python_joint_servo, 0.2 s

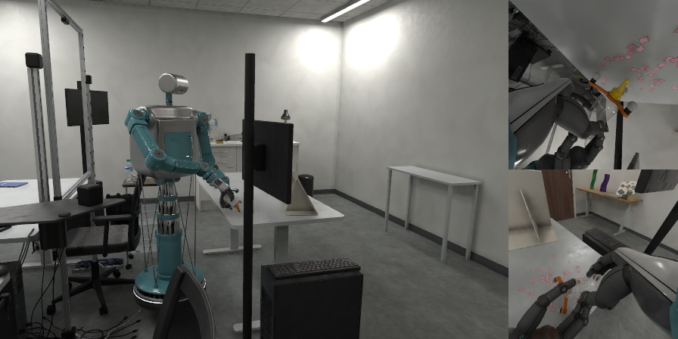R joints 52 12 -91 84 12 -51 115, 450 92 113, -2 55 -83, 99 -12 -10, 31, tips 14 26 124, 24 70 125, 6 75 126. L joints -5 18 -21 86 92 -23 139, 444 121 84, 94 -32 11, 14 66 74, 31, tips 14 -29 123, 23 -75 125, 7 -75 125. Torso joints 403. Base. Camera 1846 -1386 626, -62 76 -17, 77 63 1
right.servo_j([0.915, 0.202, -1.588, 1.474, 0.202, -0.897, 1.999])
right.gripper.move(0.031)
right.move_thumb(0.014, 0.026, 0.124)
right.move_index(0.024, 0.070, 0.125)
right.move_middle(0.006, 0.075, 0.126)
left.servo_j([-0.082, 0.315, -0.375, 1.508, 1.614, -0.402, 2.426])
left.gripper.move(0.031)
left.move_thumb(0.014, -0.029, 0.123)
left.move_index(0.023, -0.075, 0.125)
left.move_middle(0.007, -0.075, 0.125)
torso.move(0.403)
base.move(0.000, 0.000, 0.000)

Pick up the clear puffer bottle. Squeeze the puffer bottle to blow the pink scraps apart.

right.servo_j([0.905, 0.142, -1.570, 1.416, 0.185, -0.931, 2.020])
right.gripper.move(0.035)
right.move_thumb(0.014, 0.023, 0.123)
right.move_index(0.023, 0.072, 0.124)
right.move_middle(0.006, 0.077, 0.125)
left.servo_j([-0.047, 0.339, -0.345, 1.467, 1.687, -0.491, 2.370])
left.gripper.move(0.019)
left.move_thumb(0.015, -0.030, 0.122)
left.move_index(0.023, -0.074, 0.125)
left.move_middle(0.007, -0.073, 0.124)
